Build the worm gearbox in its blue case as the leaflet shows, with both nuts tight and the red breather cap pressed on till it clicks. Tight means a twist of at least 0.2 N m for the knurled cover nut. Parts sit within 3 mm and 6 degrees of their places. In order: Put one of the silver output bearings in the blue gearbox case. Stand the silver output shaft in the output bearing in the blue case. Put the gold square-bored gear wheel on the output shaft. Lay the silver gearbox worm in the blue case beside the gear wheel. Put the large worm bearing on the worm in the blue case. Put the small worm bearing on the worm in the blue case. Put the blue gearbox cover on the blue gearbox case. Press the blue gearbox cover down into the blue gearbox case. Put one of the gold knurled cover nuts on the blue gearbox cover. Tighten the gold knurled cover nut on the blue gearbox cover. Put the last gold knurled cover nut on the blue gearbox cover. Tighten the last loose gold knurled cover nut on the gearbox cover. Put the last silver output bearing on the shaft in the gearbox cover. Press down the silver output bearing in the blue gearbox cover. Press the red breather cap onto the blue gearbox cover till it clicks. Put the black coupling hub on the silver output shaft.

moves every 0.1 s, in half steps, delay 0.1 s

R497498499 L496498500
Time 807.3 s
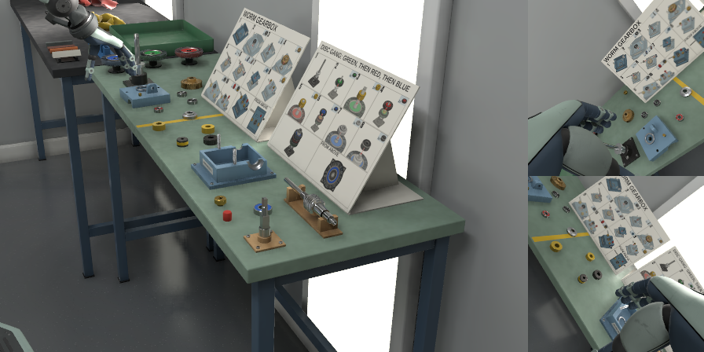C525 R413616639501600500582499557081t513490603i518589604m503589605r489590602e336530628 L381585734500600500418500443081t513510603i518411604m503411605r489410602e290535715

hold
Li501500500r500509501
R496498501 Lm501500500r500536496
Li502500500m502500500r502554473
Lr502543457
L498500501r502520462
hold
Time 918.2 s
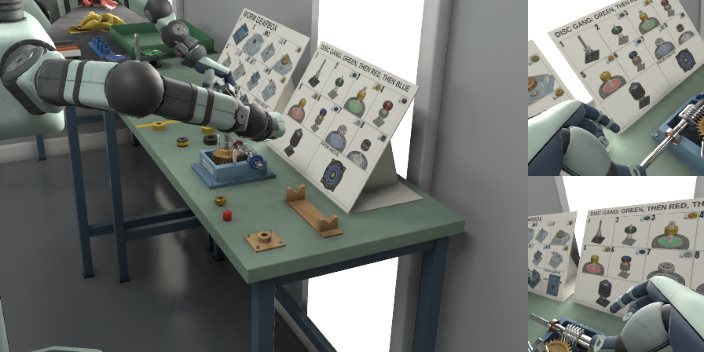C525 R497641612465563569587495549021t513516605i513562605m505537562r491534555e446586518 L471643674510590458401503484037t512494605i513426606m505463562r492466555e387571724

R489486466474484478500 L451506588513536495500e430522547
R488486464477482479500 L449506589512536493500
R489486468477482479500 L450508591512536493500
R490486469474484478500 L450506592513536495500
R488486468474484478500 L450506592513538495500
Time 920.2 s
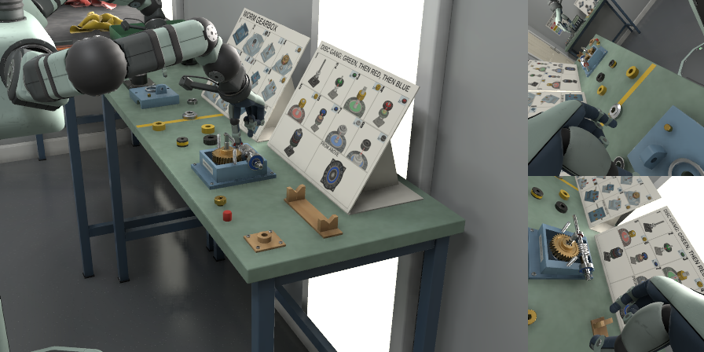C525 R490632584500600500552500585021t513516605i513562605m505537562r491534555e434576511 L422651764500600499456501590048t513502605i512420606m505463562r492466555e371579734

hold
hold
hold
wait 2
L499500496
hold
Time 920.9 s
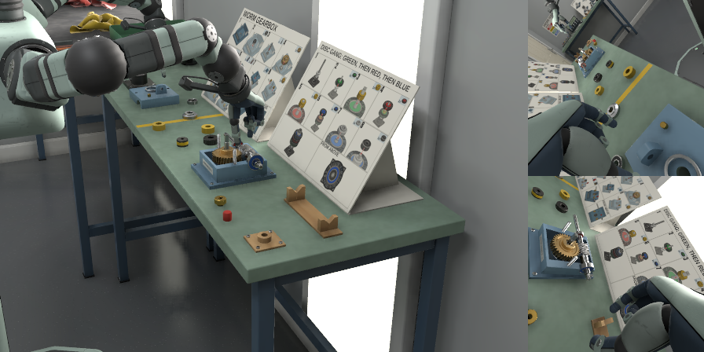C525 R490633584500600500552500585021t513516605i513562605m505537562r491534555e434576511 L422651764500600500456500590048t513502605i512420606m505463562r492466555e371579734

L499498498
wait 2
Li501499500
Lt500502500i502497500m499500510
Lt500505500i505494500m499493527
Lt500507499i506493499m499469539
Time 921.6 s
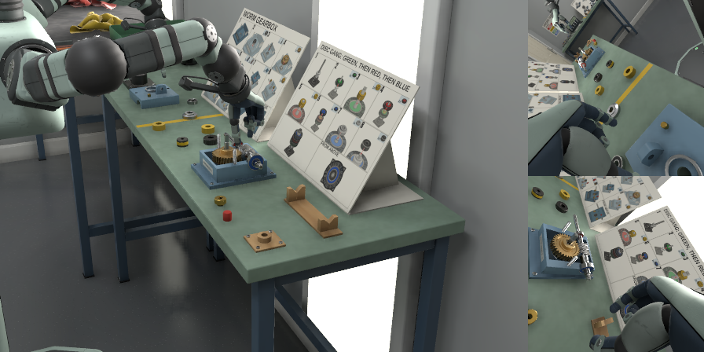C525 R490633584500600500552500585021t513516605i513562605m505537562r491534555e434576511 L422651764500600500456500590052t512504605i515416605m504463574r492466555e371579734

Lt500506499i505495499m501450531
Lt500504499i503497499m501461515
Lm501477502
Lm500490500
Lm500494500
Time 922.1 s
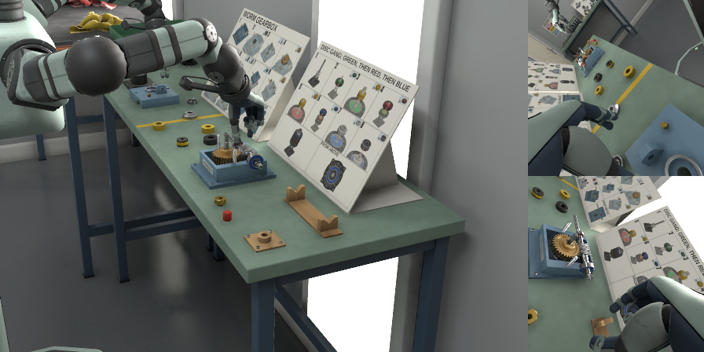C525 R490633584500600500552500585021t513516605i513562605m505537562r491534555e434576511 L422651764500600500456500590081t512510603i520413605m505414606r492466555e371579734

L497500497t500497501i500503501m500505500
L497504497t500493501i500507500m500511499
L497506497t500490501i500509500m500511499
L497508497t500489500i500509499m500509500
L497508497t500490500i500509500m500509501
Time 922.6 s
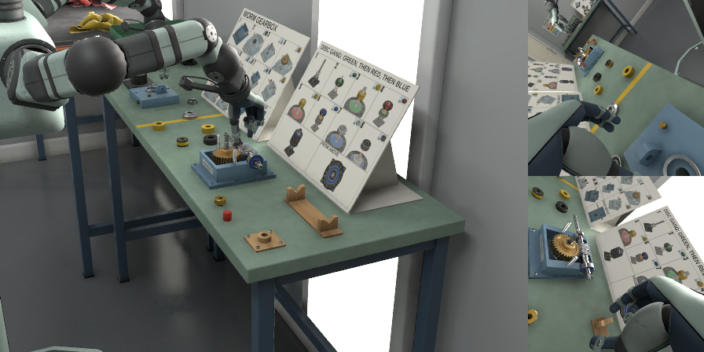C525 R490633584500600500552500585021t513516605i513562605m505537562r491534555e434576511 L422653764500600500456500590064t513500605i520423605m505424605r492466555e371580734

L497508497500498500500t500489500i500510500m500510500
L497508497t500489500i500511500m500511500
L497508497t500489500i500509500m500505500
L497506497t500496500i500504500m500505500
L497506497t500497500i500503500
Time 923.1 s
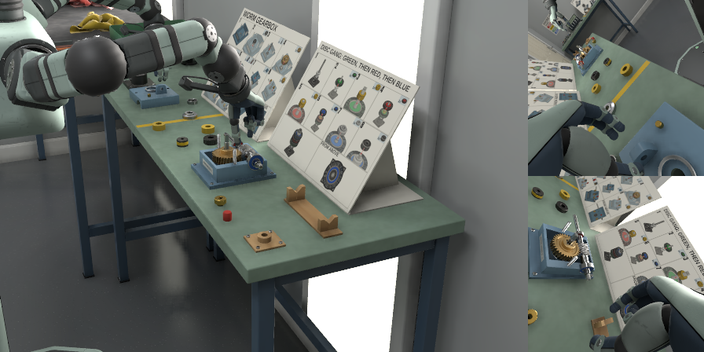C525 R490633584500600500552500585021t513516605i513562605m505537562r491534555e434576511 L422655763500600500456500590037t512486605i520437605m505436605r492466555e370581735

L497508497t501500500m500501500
L497508497t501492499i500505499m500504499r500500499
L497506499t500498500i500501500m500501500r500500501
L497506499t500494499i500503499m500503499r500500499
L497508497t499502500i500498500m500499500r500500501
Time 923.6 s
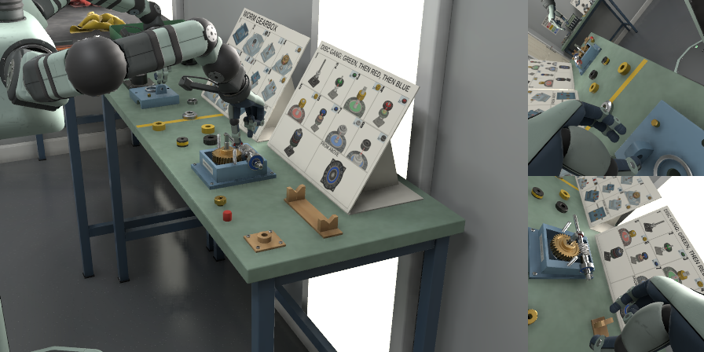C525 R490633584500600500552500585021t513516605i513562605m505537562r491534555e434576511 L422658763499600500456500590029t513481604i520440605m505440605r492466555e371582735

L497508497
L497508497
L497512497
L497518497
L497526499
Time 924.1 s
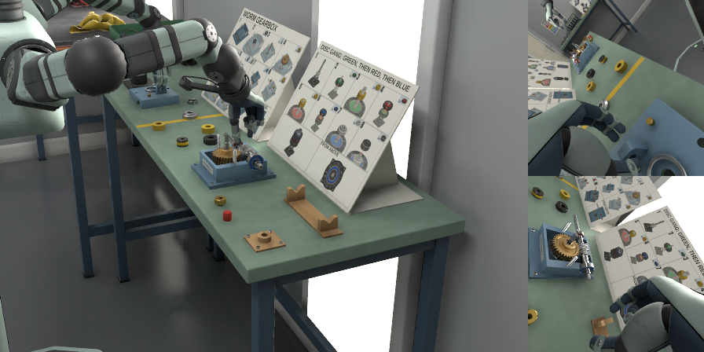C525 R490633584500600500552500585021t513516605i513562605m505537562r491534555e434576511 L421661763500600500456500590032t512483604i520438605m505439605r492466556e371584735

L497524499r500500499
L497512499
L497500499501498497500
L497500499t500499500m500501500
L497500499500500500500t500496500i500504500m500504500
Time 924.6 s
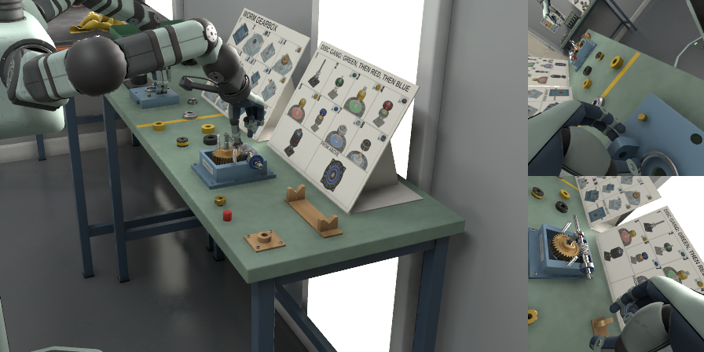C525 R490633584500600500552500585021t513516605i513562605m505537562r491534555e434576511 L421665763500600500455500589032t512483604i520438605m505439605r492466555e370585736

hold
Lt500496500i500504500m500504500
Lt500496500i500504500m500504500
Lt500496500m500504500
Lt500496500i500504500m500504500
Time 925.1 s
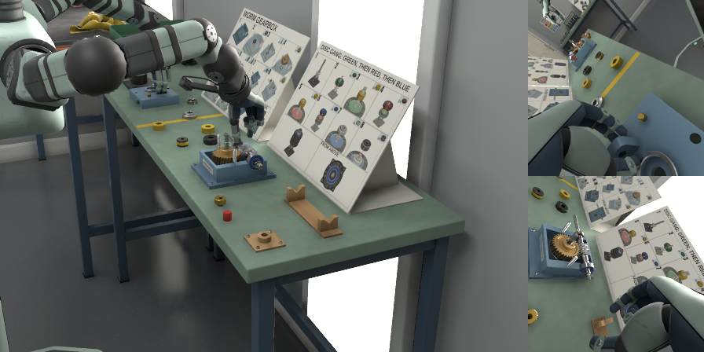C525 R490633584500600500552500585021t513516605i513562605m505537562r491534555e434576511 L421664763500600500455500589022t512480604i520444605m505445605r492466555e371585736

Lt500495500i500504500m500504500
Lt500495500i500504500m500504500
Lt500494500i500504500m501500500
Lt501494500i500499500
Lt501493500i500499500m500499500
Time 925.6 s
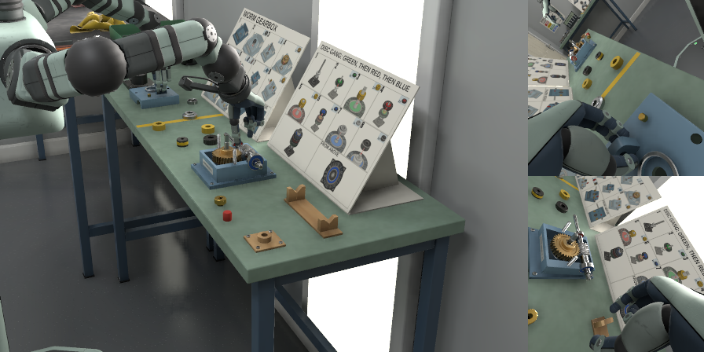C525 R490633584500600500553500585021t513516605i513562605m505537562r491534555e434576511 L421665763500600500455500589014t512475605i520448605m506448605r492466555e371586736

Lt500494500
Lt500494500
Lt500496499i500501500m500502500
Lt501488496i499505499m500506498r500500499
Lt502481492i499509497m500509496r500500497
L500496496t503479490i499510496m499510495
Lt503479490i499511496m499511495
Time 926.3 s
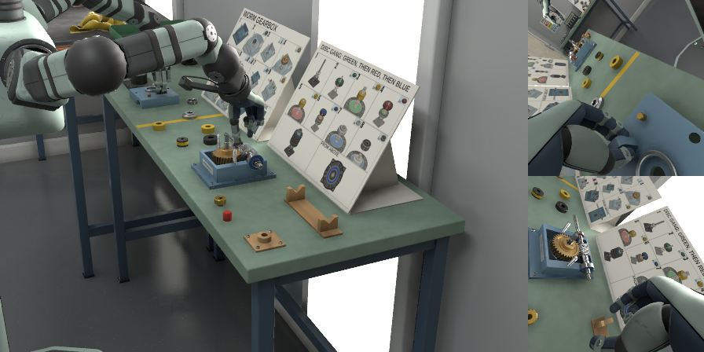C525 R490633584500600500552500585021t513516605i513562605m505537562r491534555e434576511 L421665763500600500455500589008t513469605i520449605m506448605r492466553e371586736

Lt502479491r500500498
R499498496 Lr500500498
Lr500500498
hold
L499490496504500505500r500500498
L500478496510500513500
L502468495514498520500
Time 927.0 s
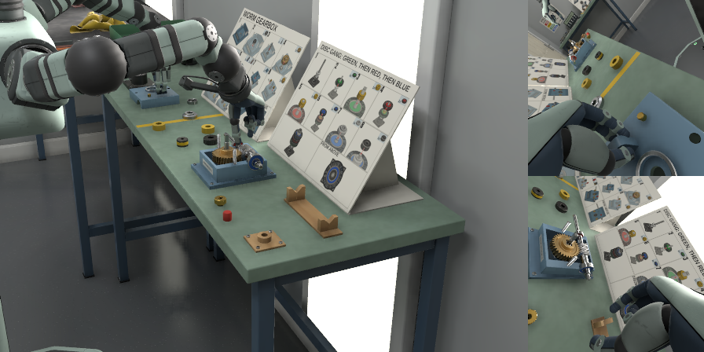C525 R490633584500600500552500585021t513516605i513562605m505537562r491534555e434576511 L421664763497600502455497589008t512470604i520449605m505449605r492466549e372583734

L502464495517498521500t503478491i498509497m500509496r500499499
L502452493516498519500
L500436494512500515500
L507436480506494509500t503477490m499508497r500499499
L520450453501484504500
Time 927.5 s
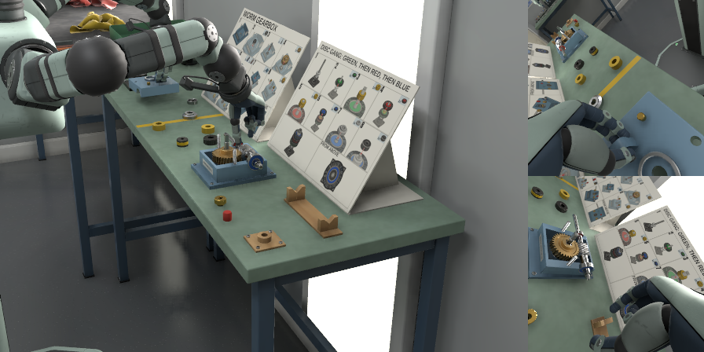C525 R491633584500600500552500585021t513516605i513562605m505537562r491534555e434576511 L422652762481597514456479587008t513471605i520450605m506450604r492465548e377570728

L532464434501478502500e486470491
L535472426500474500500e483476494
L537478425500474500500
L539480425500474500500
L537480423500474500500
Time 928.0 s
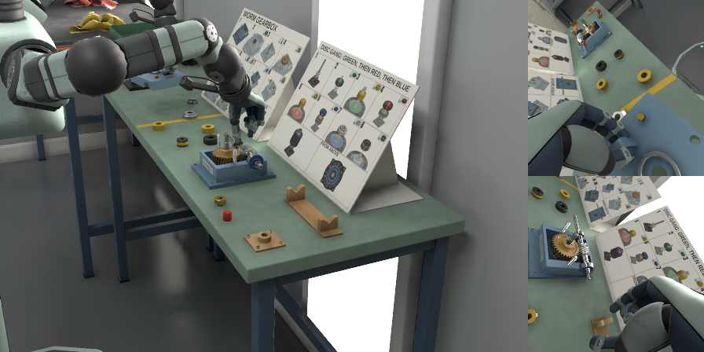C525 R490633584500600500552500585021t513516605i513562605m505537562r491534555e434576511 L431645744478597509438478575008t513470605i520450605m505450604r492464547e372563727

L537480423500474500500
L537480423500474500500
L537480423500474500500
L537480425500474500500
L537480425500474500500
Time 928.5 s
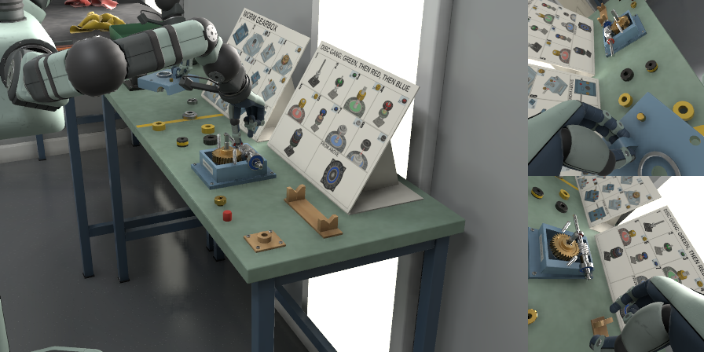C525 R490633584500600500552500585021t513516605i513562605m505537562r491534555e434576511 L442641724476597504421478558008t513470605i520450605m505450604r492464547e371560725

L537480423500474500500e520498490
L535480424500474500500e525498488
L535482426498474501500e531492481
L535482426498474501500
L537480423500472500500
